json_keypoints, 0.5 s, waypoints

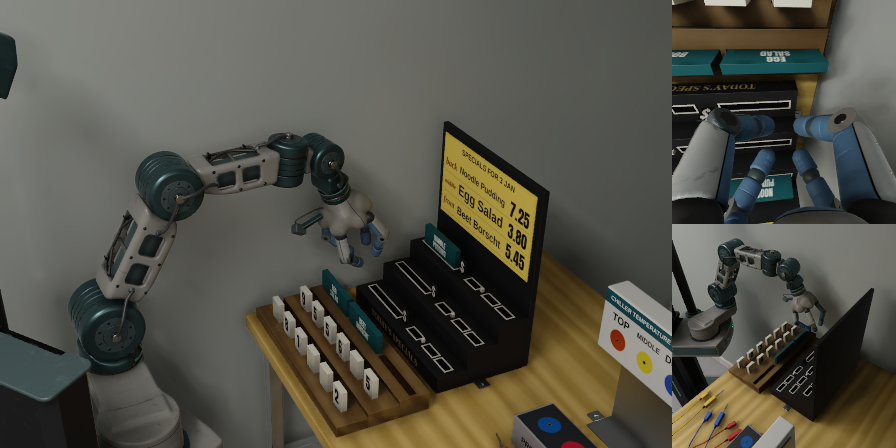R 611 -125 146, 38 -15 -91, 92 18 35, 36, tips 0 -28 158, 28 0 157, 0 28 157, -28 0 158. Base. Camera -806 -851 1101, 76 42 -49, 49 -87 0
{"arm": {"points": [565.5, -107.4, 255.7, 584.9, -130.5, 136.1, 636.7, -120.1, 155.9], "thumb": [0.0, -27.7, 157.6], "index": [27.8, 0.0, 157.2], "middle": [0.0, 27.7, 157.3], "ring": [-28.0, 0.0, 157.5]}, "base": [0.0, 0.0, 0.000]}

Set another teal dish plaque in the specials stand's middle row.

{"arm": {"points": [520.9, -80.4, 218.6, 535.5, -99.0, 97.6, 588.2, -89.4, 115.7], "index": [28.6, 0.0, 157.1], "middle": [0.0, 28.2, 157.1], "ring": [-27.9, 0.0, 157.5]}}
